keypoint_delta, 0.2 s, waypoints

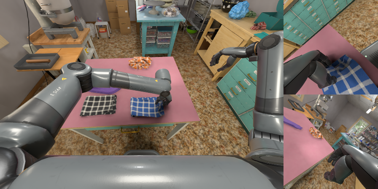R 422 340 439, -5 99 11, -42 -12 90, 30, tips 17 23 124, 26 70 125, 6 70 125, -15 70 121. L 119 550 320, -41 91 -3, -91 -41 -5, 24, tips 16 -27 124, 25 -67 125, 6 -67 125, -14 -67 121. Base. Head 0 54. Camera 696, 0 81 58, 100 0 0

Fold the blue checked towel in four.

R500500500498499504502500496t500500500i500500500m500500500r500500500 L502498501496498499504502499t500501500i500500500m500500500r500500500 B500500500 E500499
